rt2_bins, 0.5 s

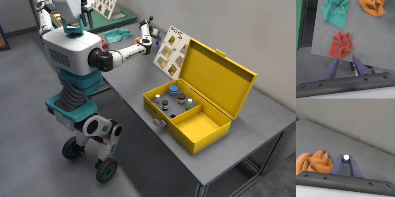R 780 -112 76, 71 -1 -70, -1 -100 0, 28. L 405 266 229, 9 0 -100, -1 -100 0, 56. Base. Camera -745 -1102 994, 62 44 -65, 58 -82 -1

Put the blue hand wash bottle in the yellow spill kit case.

0 63 121 176 128 129 120 211 128 128 128 128 128 128 143 128 128 128
